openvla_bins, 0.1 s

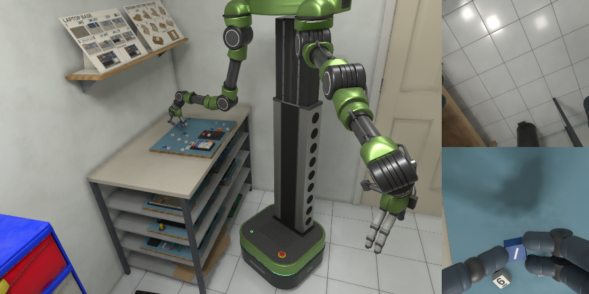R -296 -137 2025, 9 86 50, 97 3 -24, 12, tips 0 -14 129, 12 14 131, -12 15 131. L 439 218 770, 10 86 50, 77 -38 51, 126, tips 0 75 145, 12 -74 147, -12 -74 147. Base. Camera 906, -10 -86 -49

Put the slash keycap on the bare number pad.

145 131 120 125 102 113 0 128 128 128 128 128 128 128 128 128 128 128 128 128 128 128 255 128 128 128 128 128 128 128 128 128 128 128 128
